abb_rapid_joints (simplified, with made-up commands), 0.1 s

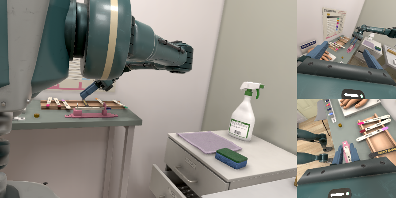R joints 78 56 -89 79 -48 65 -80, 519 -225 90, 2 73 -68, 100 -3 0, 22. L joints 18 21 5 136 -106 76 -14, 416 115 272, 53 -83 -18, -84 -54 4, 110. Torso joints 350. Camera -452 -138 318, 91 -34 -22, -32 -94 13
T_ROB_R: MoveAbsJ [77.9,56.1,-89.0,78.8,-47.6,65.1,-80.4], v10, fine, tool0;
T_ROB_R: g_MoveTo 21.5;
T_ROB_L: MoveAbsJ [17.8,20.9,5.2,136.4,-106.5,76.3,-13.6], v10, fine, tool0;
T_ROB_L: g_MoveTo 110.0;
Set_torso [349.6];

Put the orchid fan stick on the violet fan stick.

T_ROB_R: MoveAbsJ [80.6,59.0,-90.2,85.8,-51.7,57.5,-68.1], v300, fine, tool0;
